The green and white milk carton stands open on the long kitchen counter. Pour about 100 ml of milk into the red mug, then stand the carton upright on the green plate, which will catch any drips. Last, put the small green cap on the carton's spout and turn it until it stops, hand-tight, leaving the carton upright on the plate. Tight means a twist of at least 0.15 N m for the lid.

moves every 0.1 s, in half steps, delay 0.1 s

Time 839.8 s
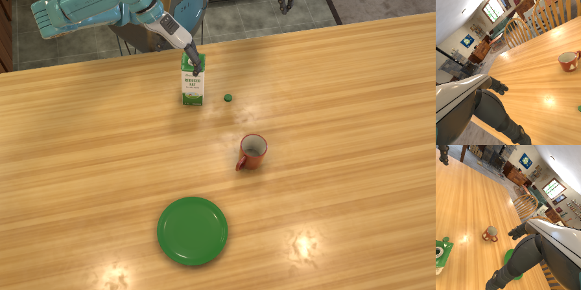C562 R496726427500600500584500446096t515488623i521606624m504606625e418720452 L557734487500600500416500554096t515512623i521394624m504394625e561708566

hold
R498494501 L498494501e505506493
R497480503e495478504 L497478503e510508484
R497462503e494458508 L497462503499500498500e509502480
R497448503499500498500e493446511 L496448501e501494479
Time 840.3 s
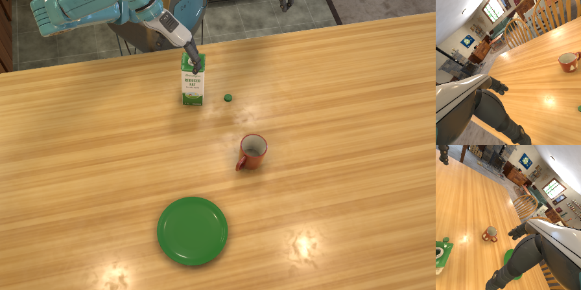C562 R496723427500600500584500446096t515488623i521606624m504606625e418718452 L557731487500600500416500554096t515512623i521394624m504394625e562709565

R498442501e497442513 L498444501e494490477
R502450499e498446510 L502452499e492488481
R503460497e498450507 L503460497e493486485
R502464499e498454504 L502464499e494488484
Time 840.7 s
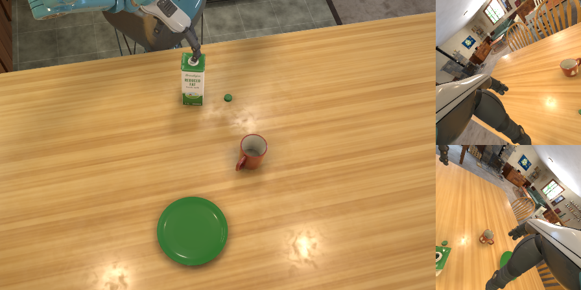C562 R495712428501600500584499446096t515488623i521606624m504606625e417706455 L557720488501600499416501554096t515512623i521394624m504394625e561707561

R502470499e496458501 L502472499e496496483
R503486497501500502500e496474498 L503488497501500502500e499508483
L503500497e500512487
Le500506497
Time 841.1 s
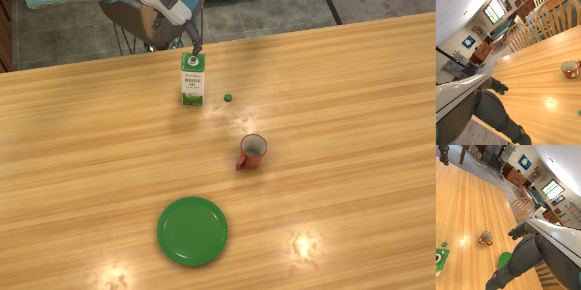C562 R496707427500600500584500446096t515488623i521606624m504606625e416698455 L557715487500600500416500554096t515512623i521394624m504394625e560706557

hold
hold
hold
R503520500507496496500
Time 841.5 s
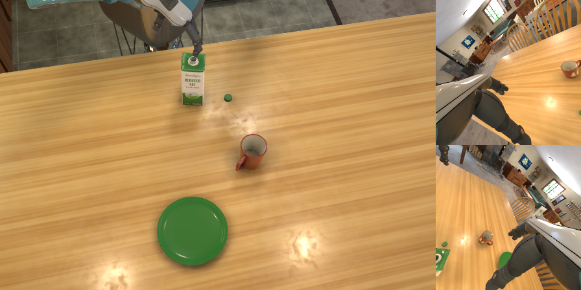C562 R496707427500600500584500446096t515488623i521606624m504606625e417698455 L557715487500600500416500554096t515512623i521394624m504394625e560707557

R506540501516492494500t500508502i500495501m500497500
R504558502522490492500t500502501i500498501m500498500
R505568503526488491500t500509502i500494502m500495500
R507576505531486490500t500499500i500500501m500498500
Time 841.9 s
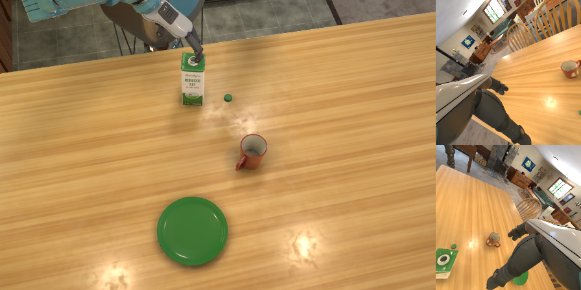C562 R497714428503599510586502450096t515492624i521602625m504604625e415704451 L557715487500600500416500554096t515512623i521394624m504394625e560707557

R508580504531486490500
R508580504531486490500
R508580504531486490500
R508582504532486489500
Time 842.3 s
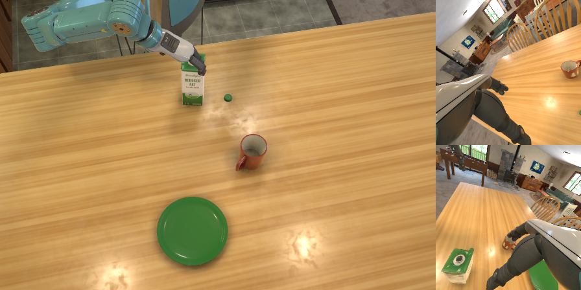C562 R499733430508593534592506461095t515492624i521601626m504602625e414721444 L557715487500600500416500554096t515512623i521394624m504394625e560707557

R508584504534486490500
R507582505532486492500
R508582506531486490500
R509582505531486490500
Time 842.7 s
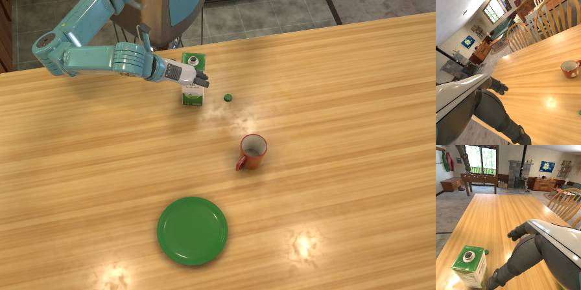C562 R500749432510582556596507473095t515491624i521601626m504602625e415740440 L557715487500600500416500554096t515512623i521394624m504394625e560707557

R509584505531486490500
R509582505531486490500e510548502
R509582505531486490500
R508580504531486490500
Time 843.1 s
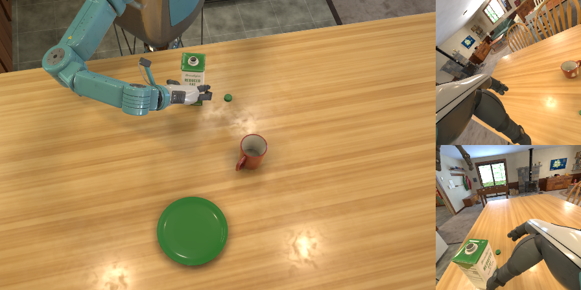C562 R502766434509566574599504484095t515491624i521601626m504602625e418754440 L557715487500600500416500554096t515512623i521394624m504394625e560707557

R509576505528486490500
R508566506525488492500
R507552505519492495500
R503530503510496497500
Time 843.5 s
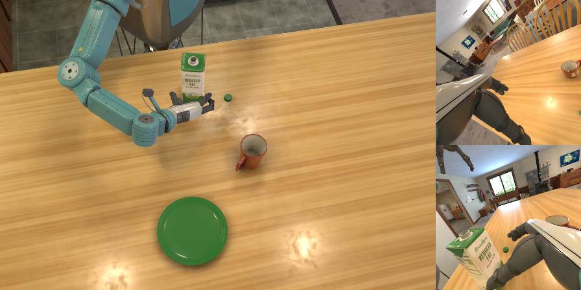C562 R504781435505549587600500494095t515491624i521601626m504602625e424767441 L557715487500600500416500554096t515512623i521394624m504394625e560707557

hold
hold
hold
R501512520t500504500i500499499m500496500
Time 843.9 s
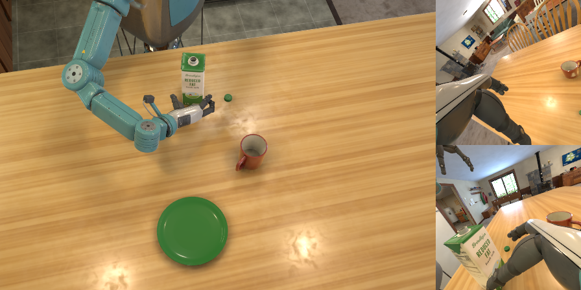C562 R504783435505547588600499495095t515491624i521601626m504602625e426770441 L557715487500600500416500554096t515512623i521394624m504394625e560707557

R502526543500498503500i500499499
R502534556i500499499
R502534558i500502499
R502530558i500503498e470504517
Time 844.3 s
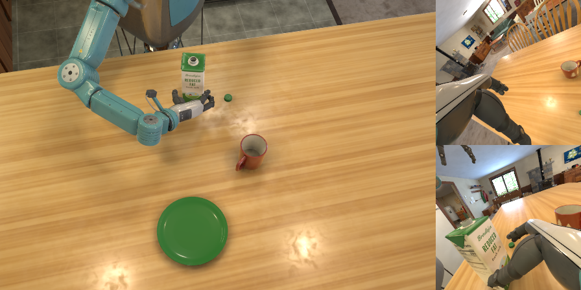C562 R504789444503547588600500496087t515496624i521595627m504599625e423771444 L557715487500600500416500554096t515512623i521394624m504394625e560707557

R502526556i500505498
R503522547t500504501i500506498m500498500
R502518537t500499500i500503498m500499500
R501510520t500499500i500503498m500501500
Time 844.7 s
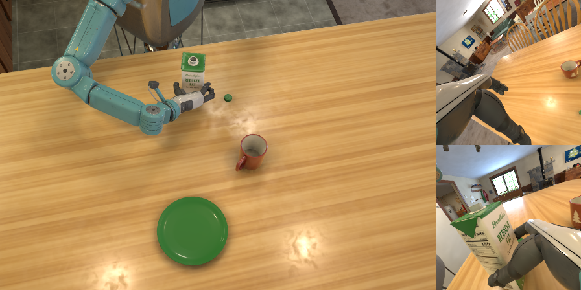C562 R505793454503547588600500496086t515496624i521596627m504598625e417773447 L557715487500600500416500554096t515512623i521394624m504394625e560707557

Ri501503498m500501500
R498500501i501504497
Ri501505496
Ri500503497
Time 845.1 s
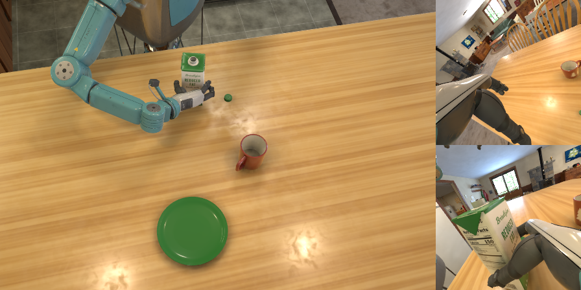C562 R505795457504547588600500496087t515496624i521597626m504598625e416773448 L557715487500600500416500554096t515512623i521394624m504394625e560707557

Rt500505500i500500499m500495500
Ri500493501
Rt500505500i500490501m500495500
Rt500504500i500491501m500495500
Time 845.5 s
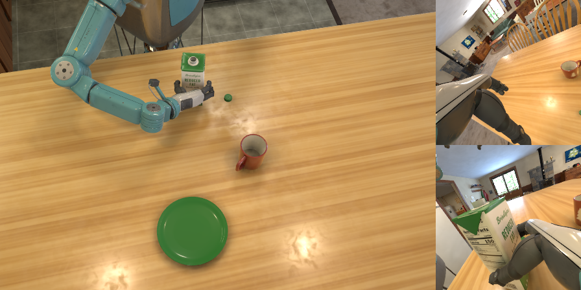C562 R505795457504547588600500496080t515500625i521595625m504594625e416773448 L557715487500600500416500554096t515512623i521394624m504394625e560707557

Rt500505500i500493501m500495500
Ri500494500m500495500
Rt500504500i500495500m500495500
Rt500504500i500501500m500495500
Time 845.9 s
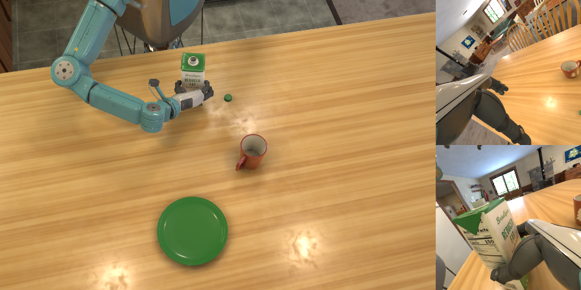C562 R505795457504547588600500496068t515505624i521587625m504588625e416773448 L557715487500600500416500554096t515512623i521394624m504394625e560707557

Rt500504500m500495500
Rt500507500i500494500m500498500
Rt501521498i499483499m500493499 L500500500
Rt502536494i499475497m500487498
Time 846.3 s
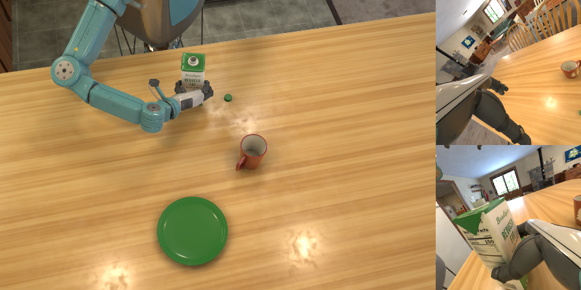C562 R505795457504547588600500496066t515507624i521587625m504587626e416773448 L557715487500600500416500554096t515512623i521394624m504394625e560707557

Rt503539492i499473496m500485497
Rt503540491i499472495m500484497
Ri499472495m500484497
hold
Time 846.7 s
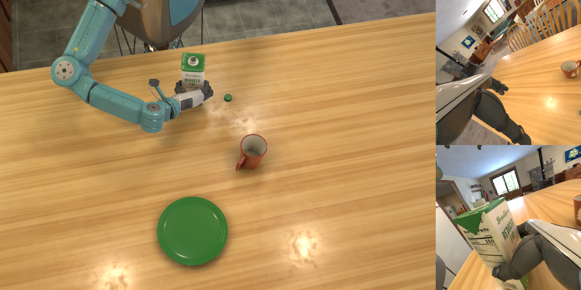C562 R505795457504547588600500496061t515509624i521585625m504586625e416773448 L557715487500600500416500554096t515512623i521394624m504394625e560707557

hold
R500474500
R500448500
R500434500
R500440500
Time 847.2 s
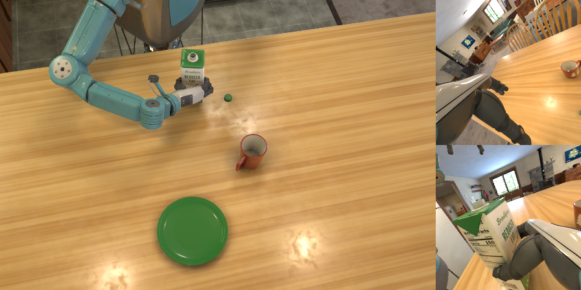C562 R505788457504547588600500496061t514509624i520585625m503586625e416771447 L557715487500600500416500554096t515512623i521394624m504394625e560707557

R500462500500500500500
hold
hold
hold
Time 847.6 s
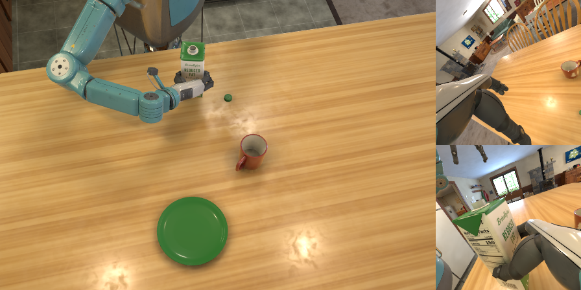C562 R505782457503548588600501496061t514509624i520585625m503586625e415768446 L557715487500600500416500554096t515512623i521394624m504394625e560707557

hold
hold
hold
R502494480494506502500
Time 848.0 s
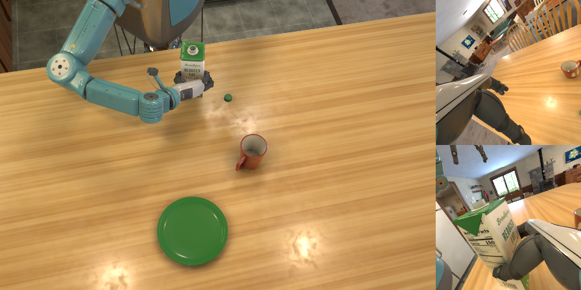C562 R505782457503547588600501496061t514509624i520585625m503586625e415768446 L557715487500600500416500554096t515512623i521394624m504394625e560707557

R504490458488512505500
R506486438482516507500e498462486
R505486428478520508500e498458486
R506484420475524508500e498454486
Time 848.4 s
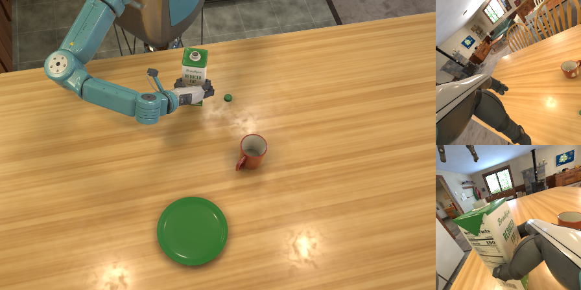C562 R506781449508554584599503488061t514509625i520585625m503586625e415764444 L557715487500600500416500554096t515512623i521394624m504394625e560707557

R507482414474524509500
R508482413474524509500
R508482413474526509500
R508484413474526509500e509466490
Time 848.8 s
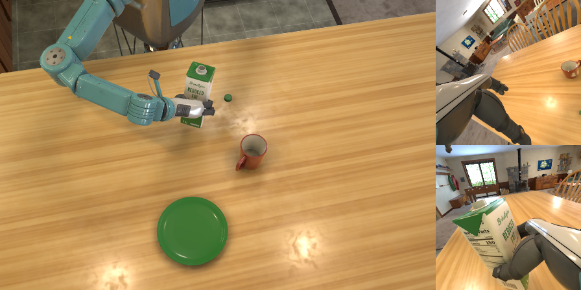C562 R508779431517569570596505471061t514509625i520585625m503586625e416754441 L557715487500600500416500554096t515512623i521394624m504394625e560707557

R509484414472524510500e519488489
R512486417472524510500
R516488422471524511500
R521494428472522513500
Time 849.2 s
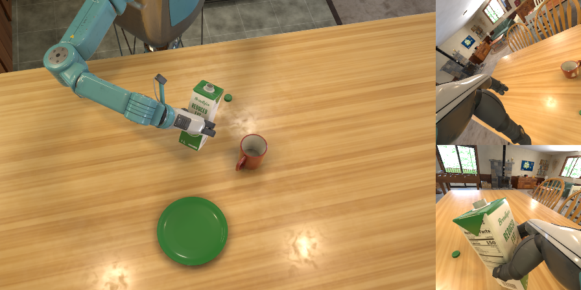C562 R510776410523584549587504451061t514509625i520585625m503586625e419750439 L557715487500600500416500554096t515512623i521394624m504394625e560707557

R526496434472520516500
R530502439473518517500
R534506443471518519500
R539510450471516521500
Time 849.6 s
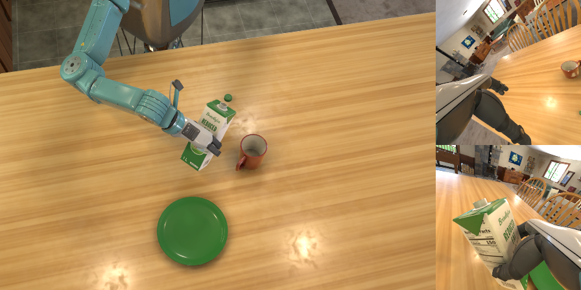C562 R515777395519594529579503439061t514509625i520585625m503585625e430755436 L557715487500600500416500554096t515512623i521394624m504394625e560707557

R541512456472516523500
R544514459472516523500
R543514461472514523500
R537512469472512523500
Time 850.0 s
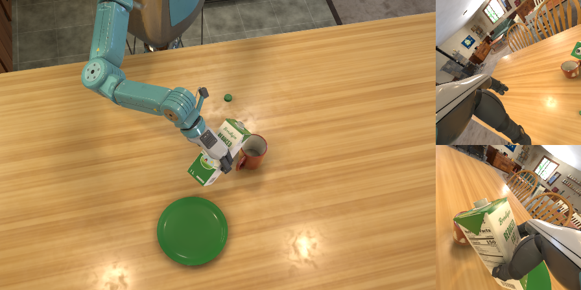C562 R523781385505599509570503429061t515509625i520585625m504585625e444757433 L557715487500600500416500554096t515512623i521394624m504394625e560707557

R528508477472508523500
R517504486474504525500
R508500494477502522500
R503500500481500518500
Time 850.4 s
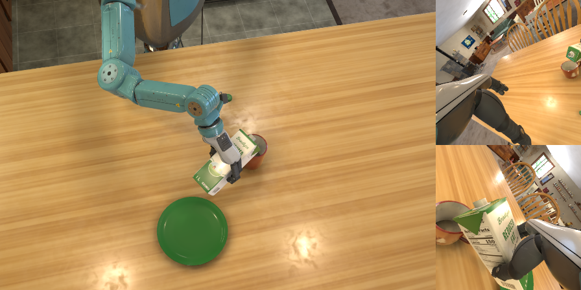C562 R527783379488599491566501425061t515509625i521585625m504585625e455757433 L557715487500600500416500554096t515512623i521394624m504394625e560707557

R500498503487500513500
R498496501494500508500t503543489i500469494m501482497
hold
hold
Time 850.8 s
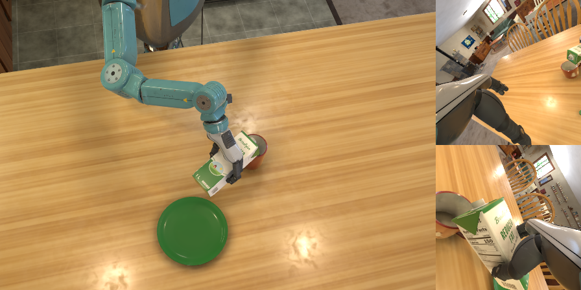C562 R526783379480597483566501425061t516509625i521584625m504585625e457757433 L557715487500600500416500554096t515512623i521394624m504394625e560707557

R501498502
hold
hold
hold
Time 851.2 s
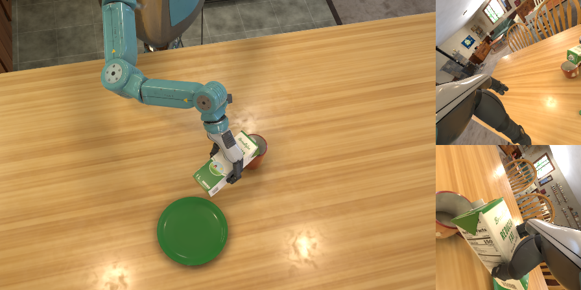C562 R527783379480597483566501425061t516509625i522584625m504585625e457758433 L557715487500600500416500554096t515512623i521394624m504394625e560707557

hold
hold
hold
hold
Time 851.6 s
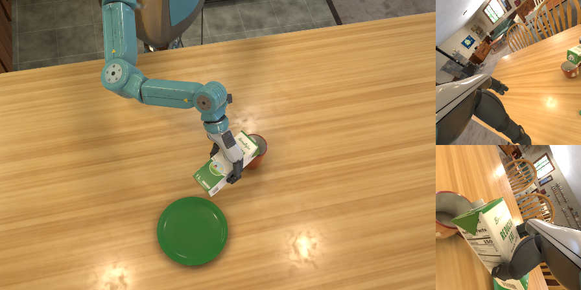C562 R527783379480597483566501425061t516509625i522584625m504585625e457758433 L557715487500600500416500554096t515512623i521394624m504394625e560707557

hold
hold
hold
hold
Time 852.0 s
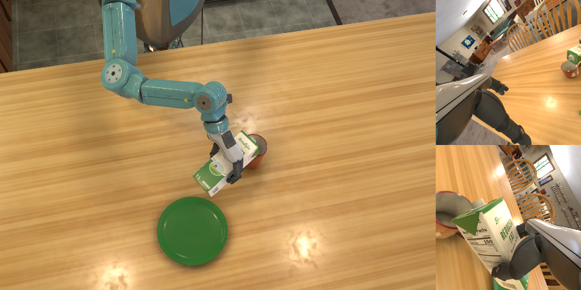C562 R527783379480597483566501425061t516509625i522584625m504585625e457758433 L557715487500600500416500554096t515512623i521394624m504394625e560707557

hold
hold
hold
hold
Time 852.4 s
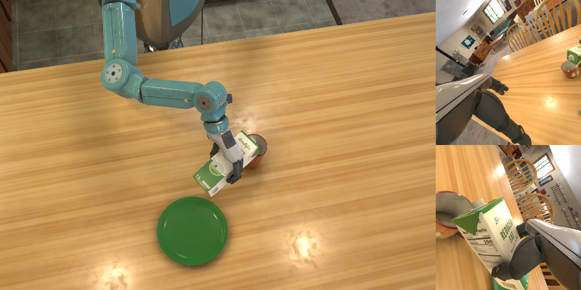C562 R527783379480597483566501425061t516509625i522584625m504585625e457758433 L557715487500600500416500554096t515512623i521394624m504394625e560707557

hold
hold
R498488501495498504500
R497482500491496508500
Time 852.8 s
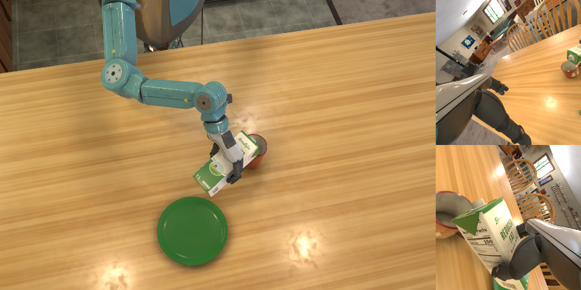C562 R527783379480597483566501425061t516509625i522584625m504585625e457758433 L557715487500600500416500554096t515512623i521394624m504394625e560707557

R498482501491498510500
R500486503492500509500
hold
R500496500498500501500
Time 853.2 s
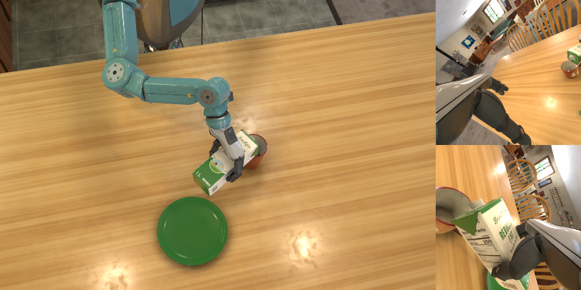C562 R526780379474594477567500426061t516509625i522584625m504585625e458757433 L557715487500600500416500554096t515512623i521394624m504394625e560707557

hold
hold
hold
hold
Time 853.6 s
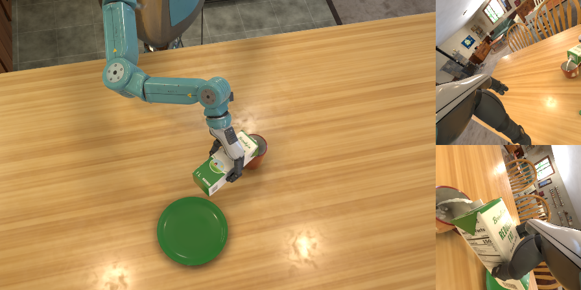C562 R526780378474594476567500426061t516509625i522584625m504585625e458757433 L557715487500600500416500554096t515512623i521394624m504394625e560707557

hold
hold
hold
hold
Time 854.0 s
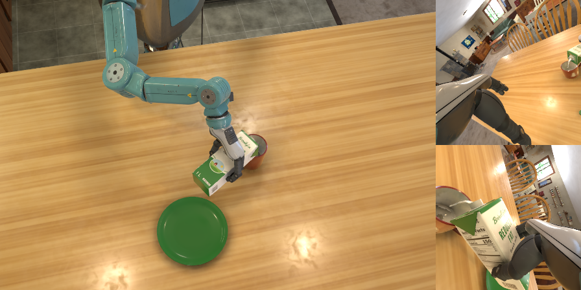C562 R526780378474594477567500426061t516509625i522584625m504585625e458757433 L557715487500600500416500554096t515512623i521394624m504394625e560707557

hold
hold
hold
hold
